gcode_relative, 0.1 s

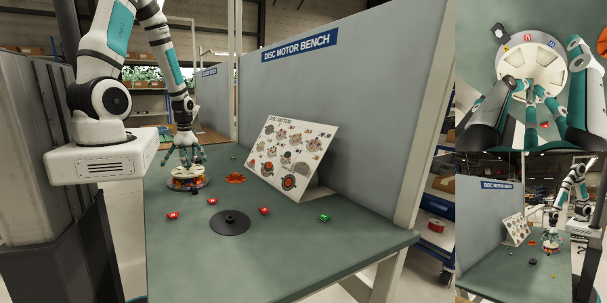R 262 259 88, 0 0 -100, 20 -98 0, 6, tips 0 -12 146, 89 -29 145, 6 9 146, -6 8 147, -99 -33 140. Base. Camera 280 -595 389, 18 94 -28, 98 -19 -1

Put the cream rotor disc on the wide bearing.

G91 G1 X0.0 Y0.0 Z0.0 A0.0 B0.0 C0.0 S0.0
